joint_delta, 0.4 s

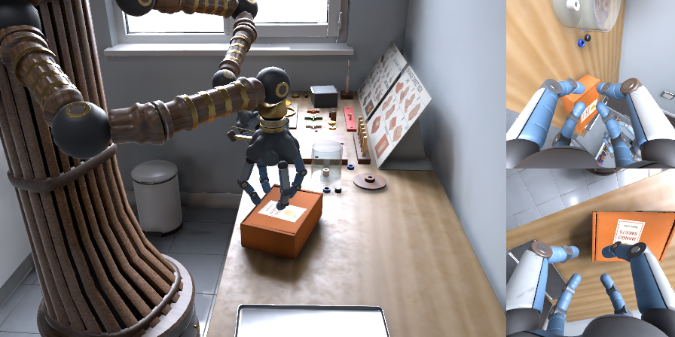R joints 35 71 -86 93 71 -94 12, 713 -122 191, 0 0 -100, 70 71 0, 67, tips 0 -44 179, 43 0 179, 0 43 179, -43 0 179. L joints 68 82 -133 137 -9 -57 -32, 592 213 162, 77 -22 -60, 56 69 47, 38, tips 0 29 179, 29 0 179, 0 -29 179, -29 0 179. Torso joints 383. Base. Camera 1119 -1084 799, -38 80 -45, 91 42 -3

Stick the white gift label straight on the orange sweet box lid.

R520514517484513487461515t500492500i507500500m500508500r493500500 L511512501500502517501501t500500500i500500500m500499500r500500500 B500500500
